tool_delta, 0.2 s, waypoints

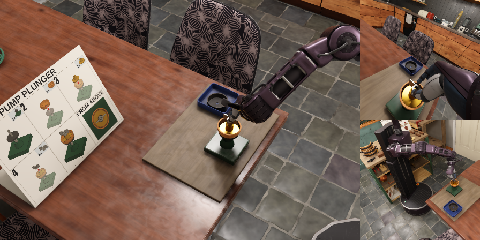R 161 977 890, -36 93 11, 30 0 95, 10, tips 13 24 104, 13 55 105, 6 38 53, -9 36 47, -18 35 43. Base. Camera 1892, 1 75 67, 100 -1 0

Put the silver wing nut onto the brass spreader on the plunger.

R510485488500500500522t500483500i500517500m500499505r500499503l500499503 B500500500
